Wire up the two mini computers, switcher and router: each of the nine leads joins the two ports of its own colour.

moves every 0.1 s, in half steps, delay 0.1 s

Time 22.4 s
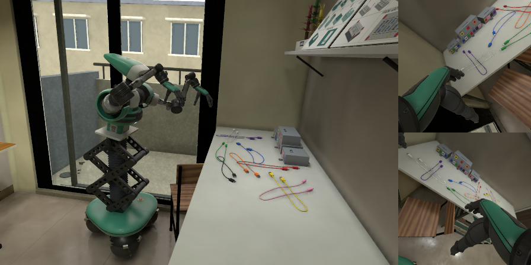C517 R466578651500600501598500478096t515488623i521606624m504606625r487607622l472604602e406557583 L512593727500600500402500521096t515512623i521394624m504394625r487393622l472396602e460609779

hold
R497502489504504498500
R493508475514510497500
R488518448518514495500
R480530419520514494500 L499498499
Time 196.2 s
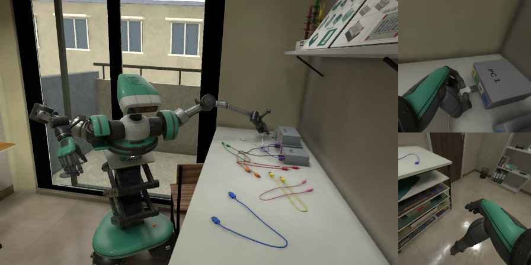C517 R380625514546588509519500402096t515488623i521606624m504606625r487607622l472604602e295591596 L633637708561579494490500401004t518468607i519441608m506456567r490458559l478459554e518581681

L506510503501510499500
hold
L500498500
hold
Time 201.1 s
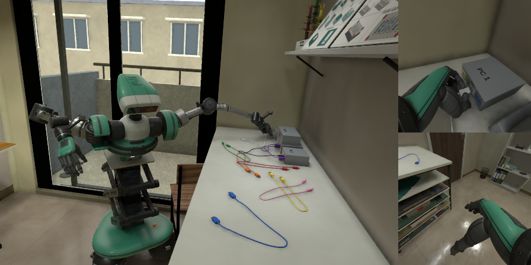C517 R380625514546588509519500402096t515488623i521606624m504606625r487607622l472604602e295591596 L640638707561579487476502403004t517468607i518442608m507455563r490457556l478458551e521588683

L504500498506500500500
hold
hold
hold
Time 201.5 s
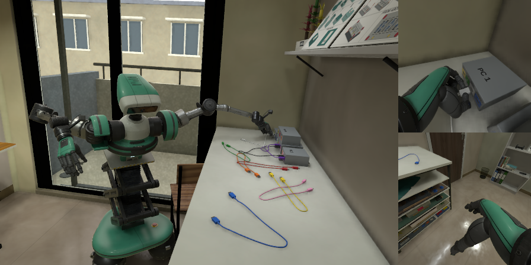C517 R380625514546588509519500402096t515488623i521606624m504606625r487607622l472604602e295591596 L640638707560578486477500403004t517468607i518442608m507455563r490457556l478458551e521589684

hold
L504502498507498498500t503484491i503515491
L504504498513496498500t503483490i503516490
L504502498496494502500
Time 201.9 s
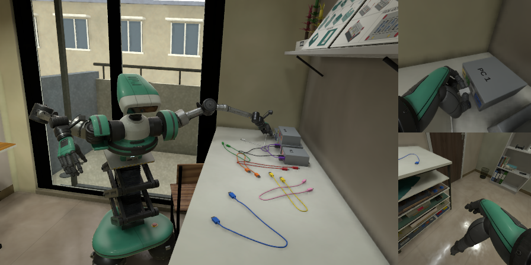C517 R379625514546588509519500402096t515488623i521606624m504606625r487607622l472604602e295591596 L640638707561578489478503402004t517467607i519442608m507455563r490457556l478458551e521588683

L507498498477494504500i503516489
L507502498479500502500
L504506498494504500500
L504504498513502498500
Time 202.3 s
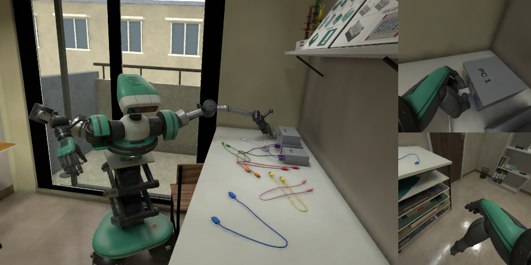C517 R380625514546588509519500402096t515488623i521606624m504606625r487607622l472604602e295591596 L640638707560578483480493402004t515467607i518441608m507455563r490457556l478458551e522591684

L504500498521498498500
L504500498511498500500
L506500500497502500500
L506504500
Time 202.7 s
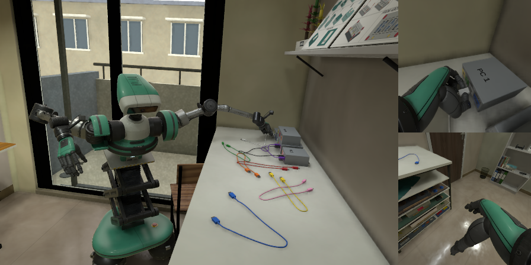C517 R380625514546588509519500402096t515488623i521606624m504606625r487607622l472604602e295591596 L640638707561579490481502402004t517467607i518441608m507455563r490457556l478458551e522589681

hold
hold
hold
L504504498503496500500
L503506497504492498500t504483491
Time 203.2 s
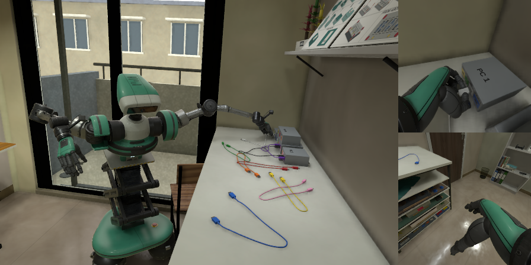C517 R379625514546588509519500402096t515488623i521606624m504606625r487607622l472604602e295591596 L640638707561578488480501402004t517467607i518441608m507455563r490457556l478458551e522590682

L503504497496490502500
L504502498489492503500
L504502501490498502500
L504504501
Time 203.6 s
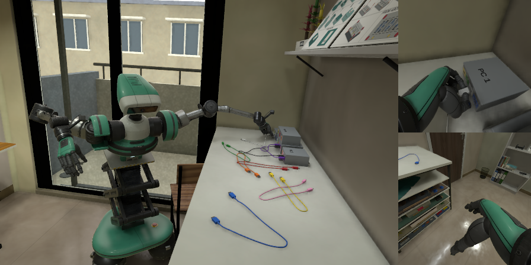C517 R380625514546588509519500402096t515488623i521606624m504606625r487607622l472604602e295591596 L640638707561578489486497401004t517467607i518441608m507455563r490457556l478458551e523591681

L506504500506498500500
L507502498510496498500
L507504498506498500500
L507504501499502501500
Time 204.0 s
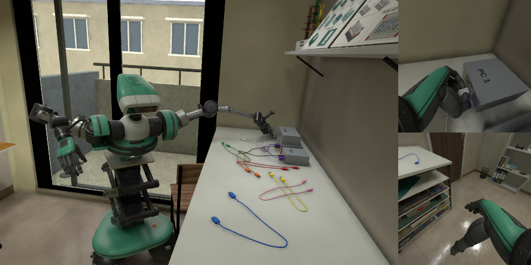C517 R379625514546588509519500402096t515488623i521606624m504606625r487607622l472604602e295591596 L641638707562578493487501401004t517467607i518441608m507455563r490457556l478458551e523591680

hold
L506506500499502499500
hold
hold
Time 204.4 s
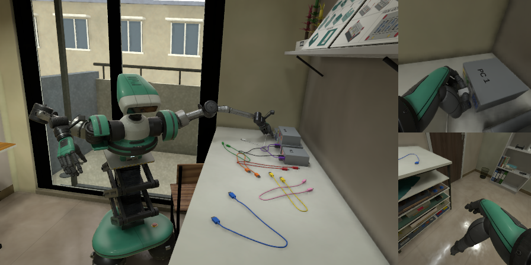C517 R379625514546588509519500402096t515488623i521606624m504606625r487607622l472604602e295591596 L641638707562578491486500401004t517467607i518441608m507455563r490457556l478458551e523591680

L508506500
L508506500499502501500
L510504501500504500500
L513504501500504500500
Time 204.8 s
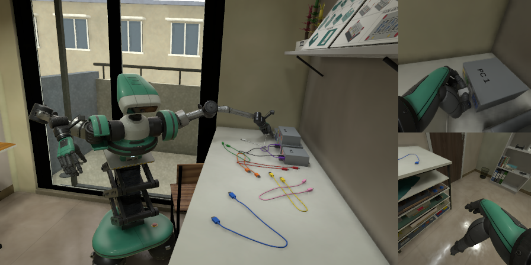C517 R379625514546588509519500402096t515488623i521606624m504606625r487607622l472604602e295591596 L641638707562578491485500401004t517467607i518441608m507455563r490457556l478458551e523592680

L511506500
L508508500500498500500
L508506500500500500500
L511504500
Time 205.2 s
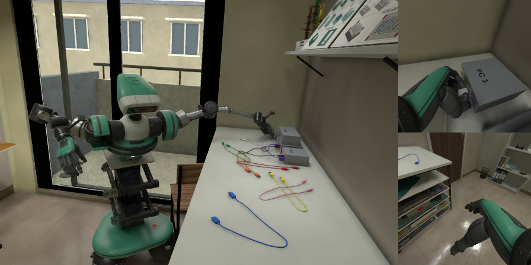C517 R379625514546588509519500402096t515488623i521606624m504606625r487607622l472604602e295591596 L642638707562578491485500401004t517468607i518441608m507455563r490457556l478458551e524593680

hold
L510508501
hold
hold
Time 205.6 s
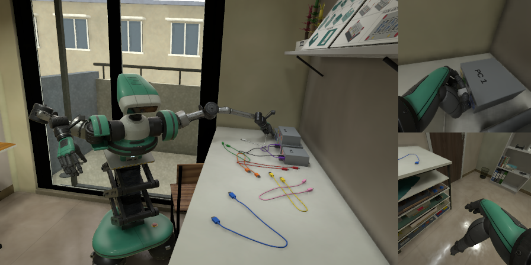C517 R379625514546588509519500402096t515488623i521606624m504606625r487607622l472604602e295591596 L643638706562578490484500401005t517468607i518442608m507455563r490457556l478458551e524594680

hold
L503504500t502491496i502509496
L501502499t500499500i500501500
L500502500t500501500i500499500
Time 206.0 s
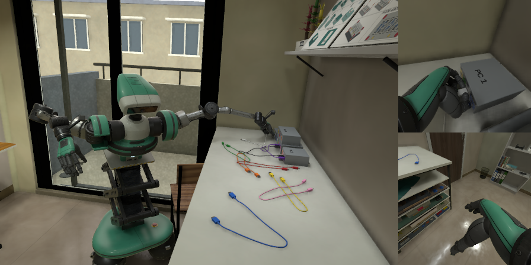C517 R379625514546588509519500402096t515488623i521606624m504606625r487607622l472604602e295591596 L643638706562578490484500401005t517468607i519442608m507455563r490457556l478458551e524593680

Lt500502501i500498500
Lt500503500i499498500
L497500500t500503500i499498500
L476500500499496501500t500502499i500498500
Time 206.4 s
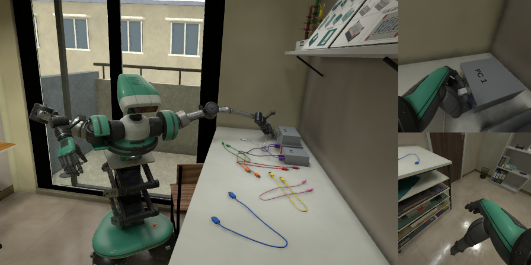C517 R380625514546588509519500402096t515488623i521606624m504606625r487607622l472604602e295591596 L643638706562578490484500401008t517470607i518439608m507455563r490457556l478458551e524593680

L455498502499492501500t500500499i500498500m500501503r500501502l501501502
L461500504t500498500i500498500m500502507r500503504l500501503
L483500503500498500500m500502507r500502506l501502506
Lt500499500m500500506r500500504l500501504
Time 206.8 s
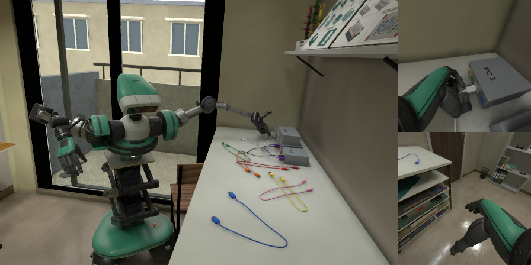C517 R379625514546588509519500402096t515488623i521606624m504606625r487607622l472604602e295591596 L636638707562578492488500401009t517470607i518437608m507457568r490459559l478459553e520584682

Lt500497500i500503500m500499505r500500506l501501505
Lt500495500i500505500
Li500505500
Li500505500
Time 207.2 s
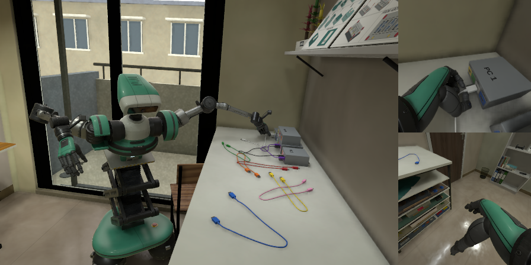C517 R380625514546588509519500402096t515488623i521606624m504606625r487607622l472604602e295591596 L636638707562578492488500401004t517467607i518440608m507456573r490460566l479461559e520584682

Lt500502499i500501499
Lt501500498i501502498m500500499r500500498l500500499
Lt501495497i501506497m500500497r500500497l500500497
Lt501494497
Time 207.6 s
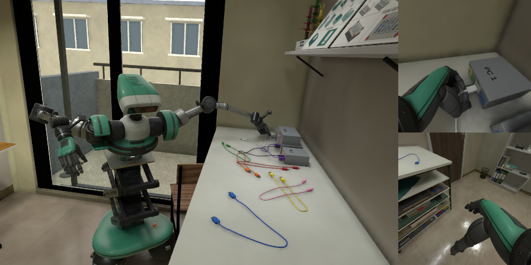C517 R380625514546588509519500402096t515488623i521606624m504606625r487607622l472604602e295591596 L636638707562578492488500401002t518466606i519443607m507456573r490460565l479461559e520584682

Lt500495498i501505498m500500497r500500497l501500497
Lt500495498i501505498m500500497r500500497
Li501506498m500500497r500500497l501499498
L500500500t500495498m500500497r500500497l500500498
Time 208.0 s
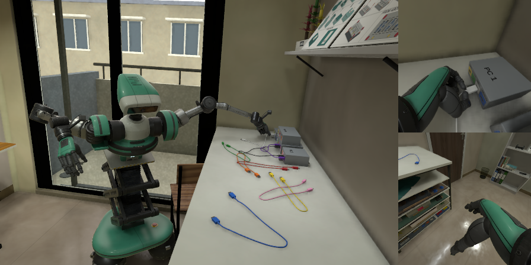C517 R380625514546588509519500402096t515488623i521606624m504606625r487607622l472604602e295591596 L636638707562578492488500401000t518465606i519444607m507456569r490460561l479460555e520584682

Lt500494497m500500497l500500498
L503500500i501506497m500500497r500499497l500500498
L506500500
L507500498500498500500t501494498m500499498l500499499
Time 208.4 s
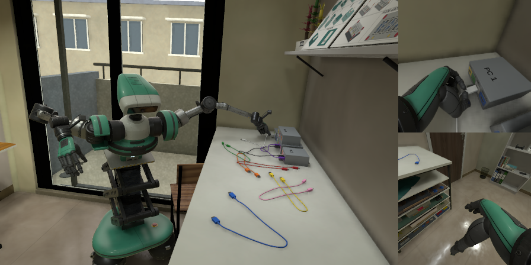C517 R380625514546588509519500402096t515488623i521606624m504606625r487607622l472604602e295591596 L636638707562578492488500401000t517465606i519444608m507456565r491460559l479460553e520584682

Lm500499498r499499498l500499499
L507500495500498500500
L510500495500496500500r499499499l500499499
L510500495500496500500t502495498r500498499
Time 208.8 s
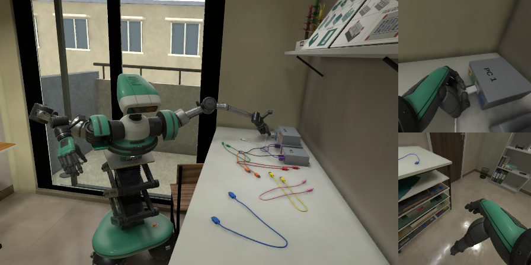C517 R379625514546588509519500402096t515488623i521606624m504606625r487607622l472604602e295591596 L636638707562579494490500401000t516464606i518444608m507455563r490458556l478459551e520585681

L510500495500496500500
L511502494
L510506495
hold
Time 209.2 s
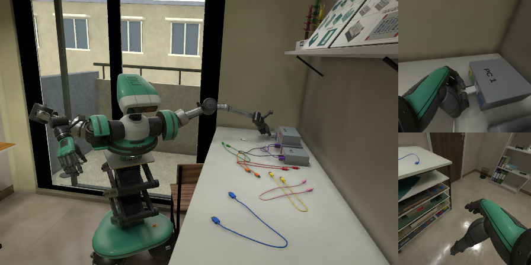C517 R379625514546588509519500402096t515488623i521606624m504606625r487607622l472604602e295591596 L637638707562579495493500400000t515464605i518443608m507455563r490457556l478458551e522587680

L510504495t503494498
L510502495500500500500
Li502508496
hold
hold
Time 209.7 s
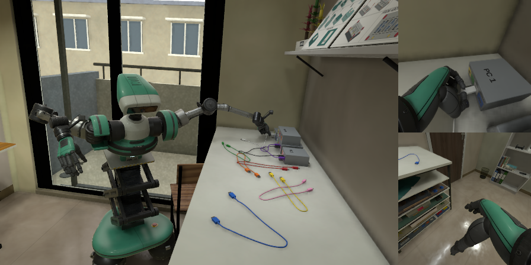C517 R379625514546588509519500402096t515488623i521606624m504606625r487607622l472604602e295591596 L637638707562579496493500400000t514464605i518443608m507455563r490457556l478458551e522587680

L511502494
hold
hold
hold
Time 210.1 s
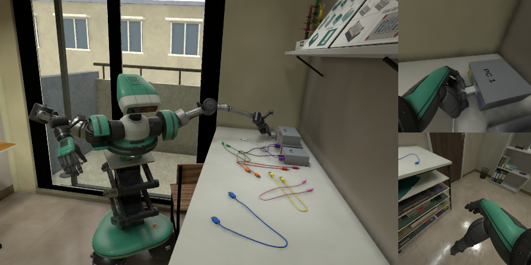C517 R379625514546588509519500402096t515488623i521606624m504606625r487607622l472604602e295591596 L637637707562579496493500400000t514463604i519442609m507455563r490457556l478458551e522587680

L506504497500506500500t504496499i500507496m500500501r500501501l500500501
L501504501500510500500t504501501i500502498m500501505r500502503
L499504501500508500500t504506502i499495499m500502508r500501505l501502505
Lt503507503i499493500m500500506r500501506l501502507
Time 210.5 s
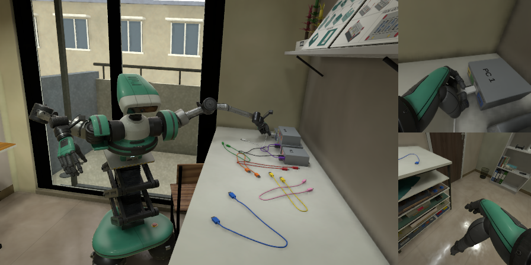C517 R379625514546588509519500402096t515488623i521606624m504606625r487607622l472604602e295591596 L637638707562578494489500401000t514464604i518442608m507455565r490458557l478458551e521586681

L500500500t503508503i499493500m499500506r500501504
L500498500i499497500r500500502l500501504
L497488500m500500503r500500502l500500502
L492472500499500501500t500500499r500500502l500500501
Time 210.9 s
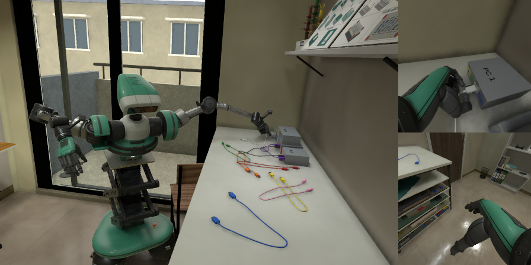C517 R380625514546588509519500402096t515488623i521606624m504606625r487607622l472604602e295591596 L637638707562578492488500401011t518471607i518435608m506456573r490459563l479461558e520585681

L479450502500492506500t499499499r500500502
L466436504500484511500
L452448502499476516500r500501501
L442470498499468516500t500503500i500497500r500501501
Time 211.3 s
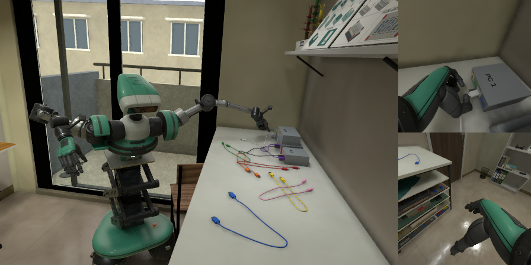C517 R380625514546588509519500402096t515488623i521606624m504606625r487607622l472604602e295591596 L632629708559581496494500400011t518471606i517435608m506456574r490459565l478461559e518580681

L437482494499466516500i500496500
L437486491501466514500
L437488488499464513500
L439492484496464513500
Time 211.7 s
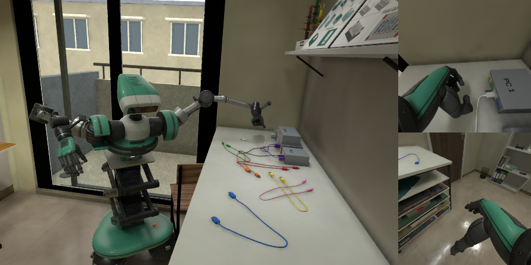C517 R380625514546588509519500402096t515488623i521606624m504606625r487607622l472604602e295591596 L619623707550586509518500402015t518474606i517431608m506456574r490460566l478461559e515573677

L440492482495464512500
L440494482496464510500t499501500
L443496482496464510500
L446498482495464512500
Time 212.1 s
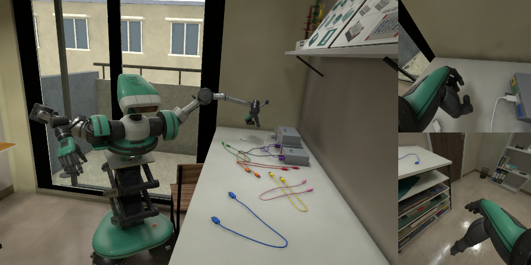C517 R380625514546588509519500402096t515488623i521606624m504606625r487607622l472604602e295591596 L605622704540590518543499410016t517474606i517431608m506456574r490460566l478461559e513569674

L450498481492466512500
L453498481492466512500
L455500480492464512500
L457504479490464510500
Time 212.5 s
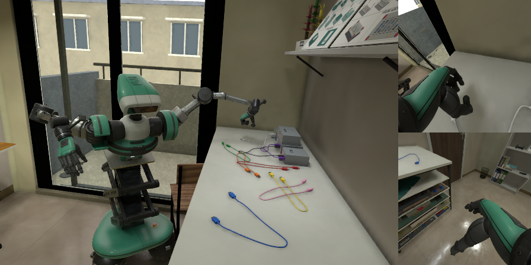C517 R380625514546588509519500402096t515488623i521606624m504606625r487607622l472604602e295591596 L594621700527593523565500424016t517475606i517431608m506456574r490460566l478461559e513568672

L458508475490466510500
L459510473489466509500
L458512472488466510500
L458516469486466509500
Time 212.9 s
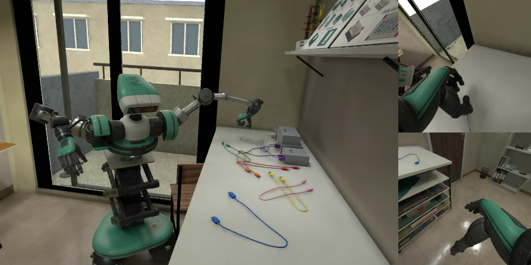C517 R380625514546588509519500402096t515488623i521606624m504606625r487607622l472604602e295591596 L584623695515596522582500443016t517475606i517431608m506456574r490460566l478461559e514570671

L461518469485466508500
L464518472486466506500
L468518473486466506500
L471518473485466505500
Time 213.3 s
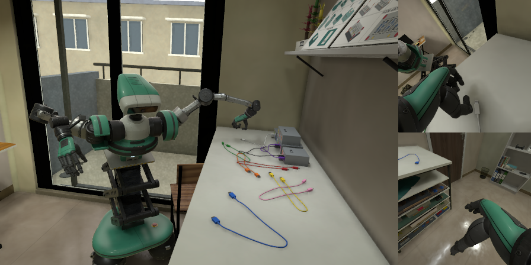C517 R380625514546588509519500402096t515488623i521606624m504606625r487607622l472604602e295591596 L575626688506599514594500465016t517475606i517431608m506456574r490460566l478461559e514570673

L477516478485466505500
L480514484486466503500e499506513
L488512489487466502500e499506510
L494508495486466501500e500508511
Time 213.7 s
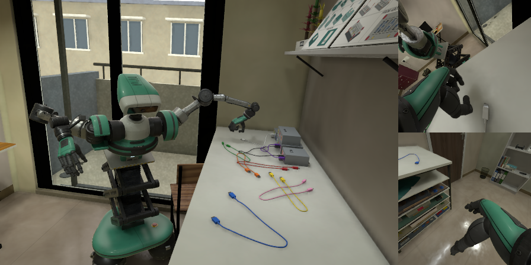C517 R380625514546588509519500402096t515488623i521606624m504606625r487607622l472604602e295592596 L570630683500600505600500490016t517475606i517431608m506456574r490460566l478461559e514572677

L499508499487466499500e502510515
L503508500487466499500e502514515
L508506500487466499500e502514518
L511504500489466498500
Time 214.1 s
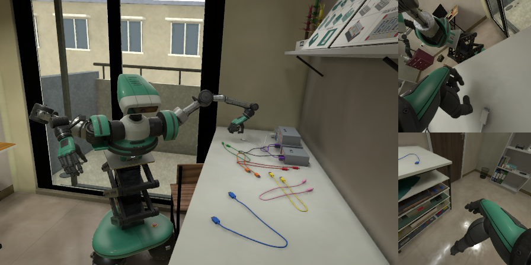C517 R380625514546588509519500402096t515488623i521606624m504606625r487607622l472604602e295592596 L569632682500600495599500516016t517475606i517431608m506456574r490460566l478461559e514574680

L511504500490466496500
L511504500490466496500
L514500499490466496500
L518500501491466495500
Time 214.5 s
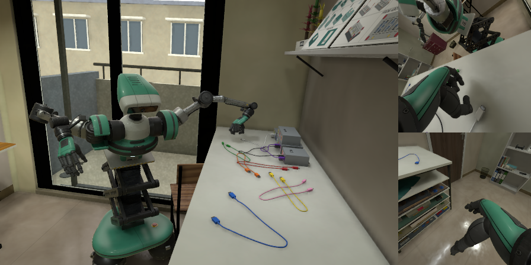C517 R380625514546588509519500402096t515488623i521606624m504606625r487607622l472604602e295591596 L572633681505599488591501541016t517475606i517431608m506456574r490460566l478461559e514576684

L524500509491466495500
L532498516490466493500
L540496521491466492500
L542498522494468492500
